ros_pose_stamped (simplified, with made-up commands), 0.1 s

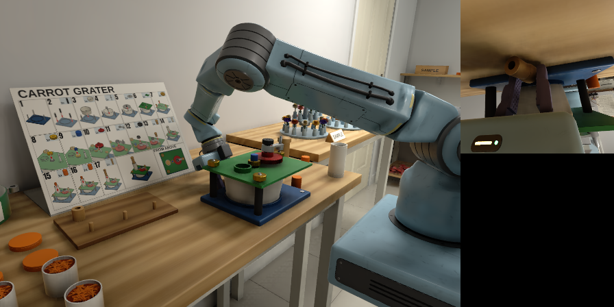R 534 95 17, -50 -1 -87, 1 -100 1, 22. Camera -3 691 328, 64 -72 -28, -75 -67 2
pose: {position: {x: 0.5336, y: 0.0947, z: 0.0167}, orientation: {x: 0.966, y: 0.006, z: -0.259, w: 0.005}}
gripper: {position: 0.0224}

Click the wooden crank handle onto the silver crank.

pose: {position: {x: 0.5403, y: 0.0938, z: 0.0357}, orientation: {x: 0.963, y: 0.073, z: -0.258, w: 0.023}}
gripper: {position: 0.0118}
